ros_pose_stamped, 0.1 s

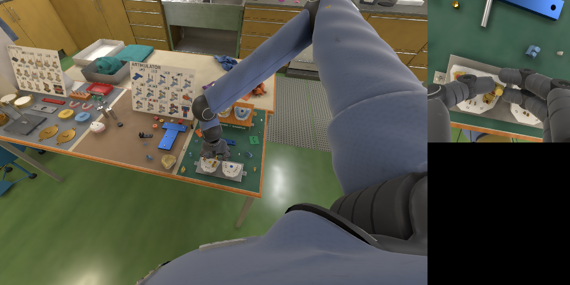R 572 -206 53, 15 -14 -98, -35 -93 8, 6, tips 0 -17 159, 15 9 159, -15 15 161. Base. Head -20 52. Camera 127 -31 787, 58 -21 -79, -34 -94 0
pose: {position: {x: 0.5717, y: -0.2064, z: 0.0525}, orientation: {x: 0.979, y: -0.175, z: 0.088, w: 0.057}}
gripper: {position: 0.0060}
thumb: {thumb_x: 0.0000, thumb_y: -0.0168, thumb_z: 0.1592}
index: {index_x: 0.0152, index_y: 0.0085, index_z: 0.1593}
middle: {middle_x: -0.0152, middle_y: 0.0149, middle_z: 0.1609}
base: {forward: 0.0000, left: 0.0000, turn_left: 0.000}
head: {pan: -0.349, tilt: 0.907}

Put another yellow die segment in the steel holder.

pose: {position: {x: 0.5717, y: -0.2071, z: 0.0432}, orientation: {x: 0.979, y: -0.173, z: 0.088, w: 0.057}}
gripper: {position: 0.0000}
thumb: {thumb_x: 0.0000, thumb_y: -0.0133, thumb_z: 0.1576}
index: {index_x: 0.0152, index_y: 0.0093, index_z: 0.1592}
middle: {middle_x: -0.0152, middle_y: 0.0097, middle_z: 0.1586}
base: {forward: 0.0000, left: -0.0001, turn_left: -0.001}
